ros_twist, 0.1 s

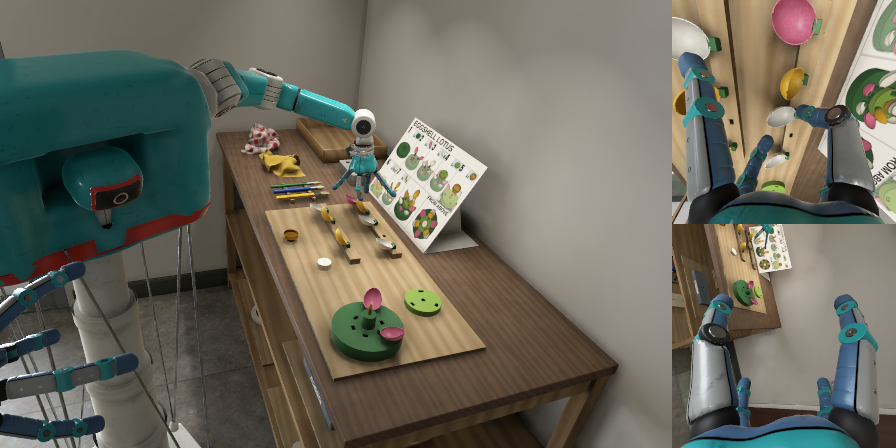R 490 -176 429, -7 97 -24, 92 15 37, 126, tips 0 -73 123, 72 0 123, 0 72 123, -72 0 123. L 53 753 121, 11 4 -99, -42 91 -1, 40, tips 0 26 123, 92 0 112, 0 -27 123, -92 0 112. Base. Camera 863 -262 769, -58 64 -51, 71 70 8

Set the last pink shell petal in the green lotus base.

right_twist: {linear: {x: 0.000, y: 0.000, z: 0.000}, angular: {x: 0.00, y: 0.00, z: 0.00}}
right_gripper: {position: 0.126}
right_thumb: {thumb_x: 0.000, thumb_y: 0.000, thumb_z: 0.000}
right_index: {index_x: 0.000, index_y: 0.000, index_z: 0.000}
right_middle: {middle_x: 0.000, middle_y: 0.000, middle_z: 0.000}
right_ring: {ring_x: 0.000, ring_y: 0.000, ring_z: 0.000}
left_twist: {linear: {x: -0.184, y: 0.196, z: -0.021}, angular: {x: 0.12, y: -0.08, z: 1.92}}
left_gripper: {position: 0.040}
left_thumb: {thumb_x: 0.000, thumb_y: 0.000, thumb_z: 0.000}
left_index: {index_x: 0.000, index_y: 0.000, index_z: 0.000}
left_middle: {middle_x: 0.000, middle_y: 0.000, middle_z: 0.000}
left_ring: {ring_x: 0.000, ring_y: 0.000, ring_z: 0.000}
cmd_vel: {linear: {x: 0.000, y: 0.000}, angular: {z: 0.00}}
